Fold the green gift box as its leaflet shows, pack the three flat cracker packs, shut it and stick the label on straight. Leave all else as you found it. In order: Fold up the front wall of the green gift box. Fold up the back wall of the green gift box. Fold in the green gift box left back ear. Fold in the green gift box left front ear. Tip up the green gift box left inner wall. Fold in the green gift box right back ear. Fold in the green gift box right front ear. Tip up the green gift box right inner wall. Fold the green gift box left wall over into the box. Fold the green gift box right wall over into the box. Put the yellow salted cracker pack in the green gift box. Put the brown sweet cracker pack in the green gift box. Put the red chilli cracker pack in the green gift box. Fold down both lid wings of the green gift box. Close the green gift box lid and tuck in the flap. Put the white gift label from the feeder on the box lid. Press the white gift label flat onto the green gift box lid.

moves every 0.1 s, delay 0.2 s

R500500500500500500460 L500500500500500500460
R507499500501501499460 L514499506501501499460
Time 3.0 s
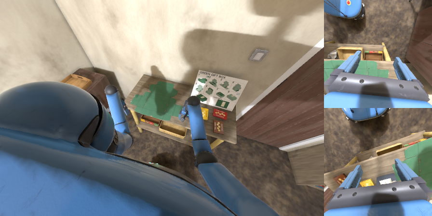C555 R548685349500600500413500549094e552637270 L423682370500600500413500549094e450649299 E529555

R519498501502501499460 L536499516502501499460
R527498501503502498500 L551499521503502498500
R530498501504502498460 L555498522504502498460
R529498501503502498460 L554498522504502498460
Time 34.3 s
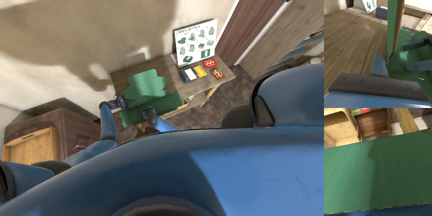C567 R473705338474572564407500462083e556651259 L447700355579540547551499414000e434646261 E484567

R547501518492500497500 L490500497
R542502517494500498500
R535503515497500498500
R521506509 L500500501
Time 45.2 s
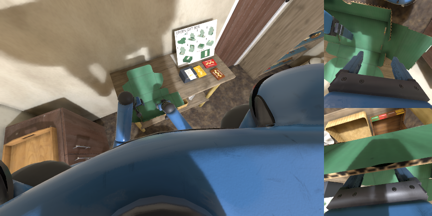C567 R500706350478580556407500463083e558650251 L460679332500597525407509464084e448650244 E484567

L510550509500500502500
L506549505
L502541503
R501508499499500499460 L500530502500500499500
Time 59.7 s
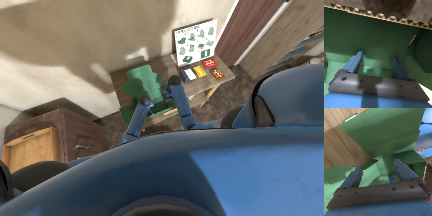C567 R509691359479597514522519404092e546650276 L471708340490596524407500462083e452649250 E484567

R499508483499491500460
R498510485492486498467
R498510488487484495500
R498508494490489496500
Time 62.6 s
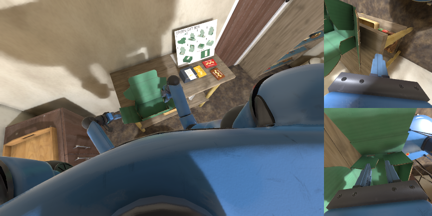C567 R508692351480598501540509409041e545650277 L421701320544578545425559469000e447651233 E484567

L525473511499500500500
L527476511498500504500
L529479511497500508500
L529483511495500511500
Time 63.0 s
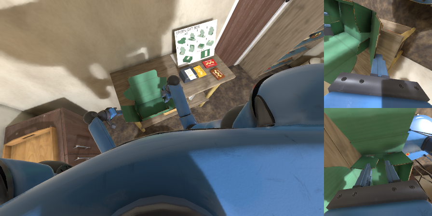C567 R508692351480598501540509409041e545650277 L431688324543579544425558468000e448651231 E484567

L528487511494501513500
L527490511494501515500
R500506499499500499478 L525493511494500516540
R501508499498499499500 L522496510496501516540
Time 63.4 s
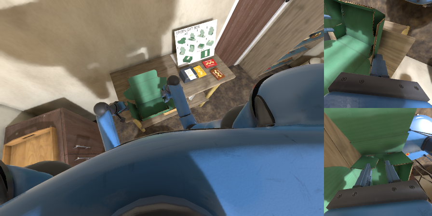C567 R508692351480598501540509409041e545650277 L444680328528588538416542465000e447651232 E484567

R501511499496499498500 L519500510499502517540
R501511500496500498500 L515506508500501517540
R500509500496500498500 L510512504500498516540
R500509500 L506519502503497512540
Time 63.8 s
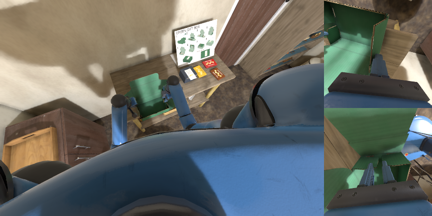C567 R508693351481598499541506409019e545650278 L454678332505594533408517464001e447651238 E484567

L504526502505498508534
R501507500499500499500 L503529502506500505500
L503528502506500503487
L503528502505500502500
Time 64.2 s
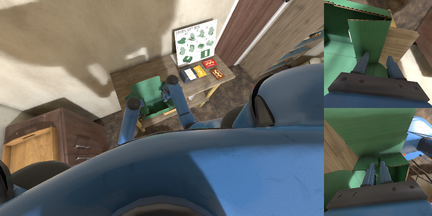C567 R508694351483598496541503409016e544649280 L457686333485592537408500461059e447651237 E484567

L503529502504501501500
L500529501503500501500
L497528499501500501469
L496519499
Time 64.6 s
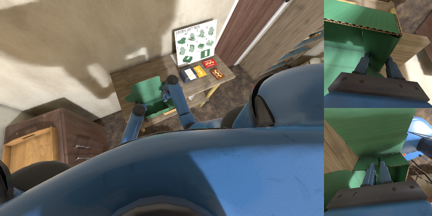C567 R508694351483598496541503409016e544649280 L458698334482587545408500462046e445651232 E484567

L496508499499500499467
L496507499499500500500
L495506499
L494506499
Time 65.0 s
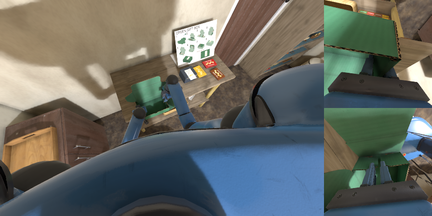C567 R508694351483598496541503409016e544649280 L457704334482586548408502462026e445651230 E484567

L493506498
hold
hold
L497503500
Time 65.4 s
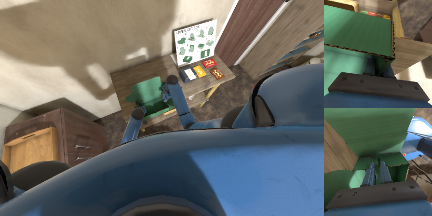C567 R508694351483598496541503409017e544649280 L456704333484586549407504463018e444651228 E484567

L498500500
hold
R500507500 L499500501
hold
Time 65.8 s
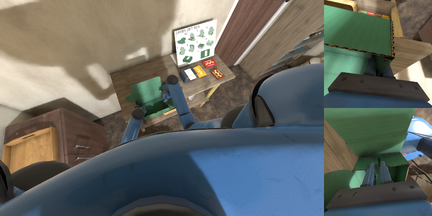C567 R508694351483598495541503409017e544649279 L456703333482586547408502462016e445651229 E484567

hold
hold
hold
hold
L499501502
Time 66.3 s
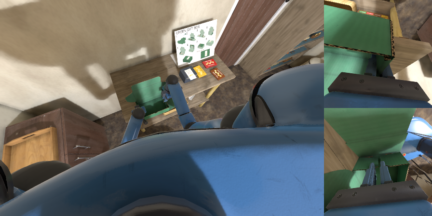C567 R508694351483598495541503409017e544649279 L456703333482586547408501462015e445651229 E484567

hold
hold
hold
L500506501499500501507
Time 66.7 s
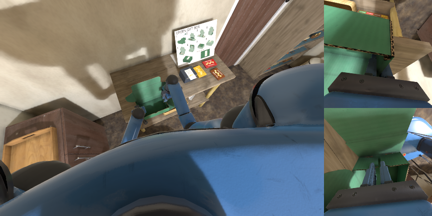C567 R508694351483598496541503409017e544649280 L456703333481586547408501462014e445651229 E484567

L500512501
L500516501
R501504500500500499497 L500520501
R504489500506503495500 L500517501500500500507
R509472501512509492500 L500518501
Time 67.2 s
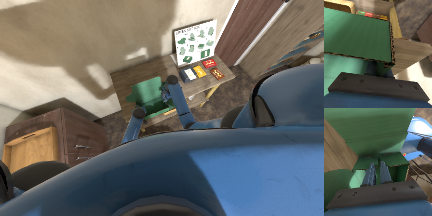C567 R508694351483598496541504409017e544649280 L456706334481586546408500462015e445651231 E484567

R517469505509518499500
R525477510502527508500
R531485516497533514497 L499510502
R533489519494536518500 L499506502
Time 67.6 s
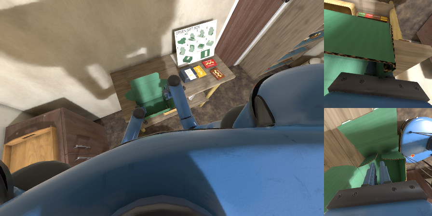C567 R514683352487598511522514403014e546650275 L456707334482587545408501462014e445651231 E484567

R532493518492536519497 L499505502
R530497517490535518500
R527503517485533517497 L499505501
R524509517482532518500
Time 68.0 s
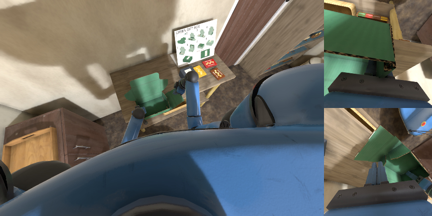C567 R528679358467593514466502406005e549650274 L456706333482587545407500462014e445651229 E484567

R522514518480531518500
R522517519479530518500
R520520518481527517500
R515525514484523514500
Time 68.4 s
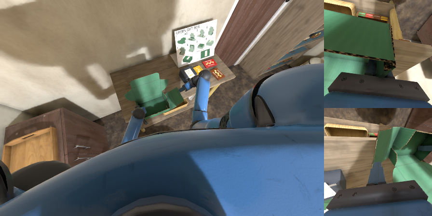C567 R539683365447585510431464438000e553649282 L456706333482587546407501462014e445651229 E484567

R507539508490514508500
R499547502496506503500
R491527497
R485498494
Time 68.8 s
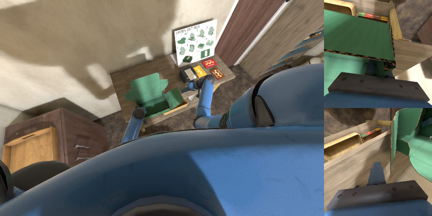C567 R544697370435576510426441468000e558647288 L456706333482587546407501462014e445651229 E484567

R482479493
R483475493
R490484496
hold
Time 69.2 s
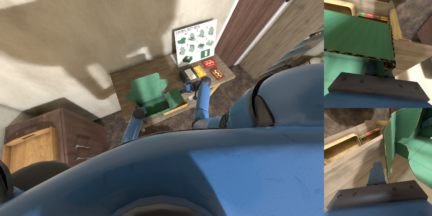C567 R538695368436576511425441469000e556648285 L456706333482587546407501462014e445651230 E484567

R499500501
hold
hold
hold
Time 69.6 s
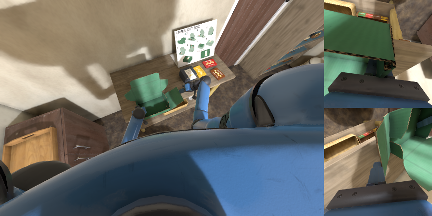C567 R536693367436576511425441469000e555649283 L456706333482587546407501462014e445651229 E484567

R489489495 L499505501501499501490
R479478490500501498500 L499504501
R473477487502501494500
R472480487504500491500
R472484488505499489500
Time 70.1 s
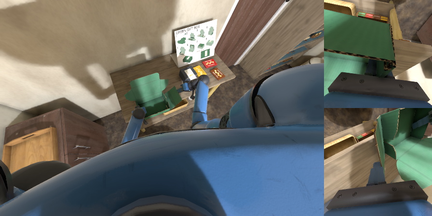C567 R530686364438578512423443469000e553649280 L456706333482587546408500462014e445651229 E484567

R473488489505499487500
R474492490506500485500
R475495491507499484500
R478498492505497484500
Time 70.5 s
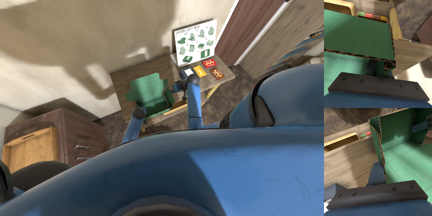C567 R518680358454587518415462465000e550650272 L456706333481587546408500462013e445651229 E484567

R481501494504497484540
R486507495506499486540
R491514497509502489540
R495521498510503494540
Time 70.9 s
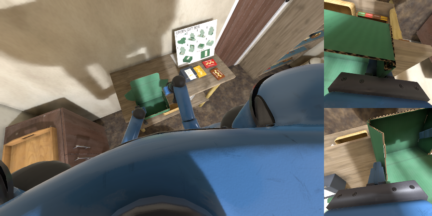C567 R509679355476594525409488460000e548651270 L456706333481587546408500462013e445651230 E484567

R497527498509502499540
R498530498507500501538
R497529499506499502506
R496529499505500503500
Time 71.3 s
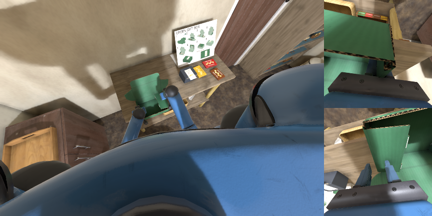C567 R507688354484591539407500462047e550651262 L456706333481587546408500462013e445651230 E484567

R497529499504500502500
R501529500502500501500
R504527502501500501469
R505517502
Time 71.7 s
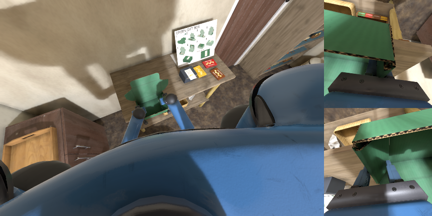C567 R505700353481587546408500462046e554651257 L456706333481587546408500462013e445651230 E484567

R504505502500500500467
R502503500
R500503500 L500504502
R501503500
